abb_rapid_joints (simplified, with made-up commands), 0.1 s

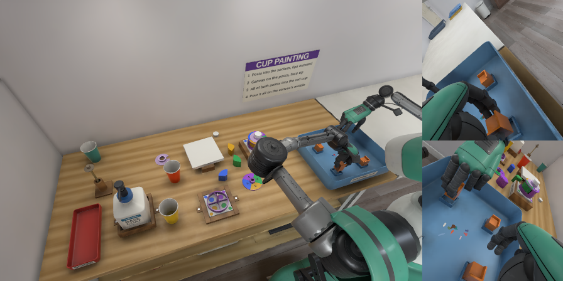R joints 77 58 -55 84 109 -86 -65, 539 -268 90, 0 0 -100, 5 100 0, 50, tips 15 14 124, 24 79 125, 6 79 125, -10 40 66, -22 39 60. L joints 112 18 -104 104 101 -41 -9, 404 -135 64, 1 0 -100, 0 100 0, 24, tips 15 -28 124, 24 -66 125, 6 -66 125, -10 -43 56, -22 -42 51. Torso joints 177. Base. Camera -7 553 848, 67 -19 -72, -30 -95 -3
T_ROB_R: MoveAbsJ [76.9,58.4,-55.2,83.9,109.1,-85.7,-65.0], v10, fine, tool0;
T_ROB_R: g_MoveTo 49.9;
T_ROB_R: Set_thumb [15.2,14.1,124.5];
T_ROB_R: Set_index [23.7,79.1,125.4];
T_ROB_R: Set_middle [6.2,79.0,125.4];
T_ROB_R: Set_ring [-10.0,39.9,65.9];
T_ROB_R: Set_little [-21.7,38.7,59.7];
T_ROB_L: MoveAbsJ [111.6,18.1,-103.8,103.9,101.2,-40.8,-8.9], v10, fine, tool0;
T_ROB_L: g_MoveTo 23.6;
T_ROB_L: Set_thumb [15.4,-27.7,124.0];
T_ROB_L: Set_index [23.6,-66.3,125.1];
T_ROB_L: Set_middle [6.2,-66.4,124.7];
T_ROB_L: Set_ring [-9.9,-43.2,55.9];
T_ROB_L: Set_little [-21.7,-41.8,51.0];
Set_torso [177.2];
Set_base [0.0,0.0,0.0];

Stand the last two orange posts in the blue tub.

T_ROB_R: MoveAbsJ [77.0,58.6,-55.1,84.1,109.2,-85.9,-64.8], v10, fine, tool0;
T_ROB_R: g_MoveTo 49.6;
T_ROB_R: Set_thumb [15.3,14.0,124.5];
T_ROB_R: Set_index [23.7,78.3,125.4];
T_ROB_R: Set_middle [6.2,79.2,125.5];
T_ROB_R: Set_ring [-10.1,39.9,65.8];
T_ROB_R: Set_little [-21.4,38.6,59.7];
T_ROB_L: MoveAbsJ [111.6,18.1,-104.5,104.1,100.6,-39.9,-8.5], v60, fine, tool0;
T_ROB_L: g_MoveTo 9.1;
T_ROB_L: Set_thumb [15.8,-38.6,121.1];
T_ROB_L: Set_index [23.4,-61.3,123.9];
T_ROB_L: Set_middle [5.9,-61.5,122.7];
T_ROB_L: Set_ring [-10.0,-43.4,55.7];
T_ROB_L: Set_little [-21.1,-41.0,51.7];
Set_torso [176.3];
Set_base [0.1,0.1,0.0];
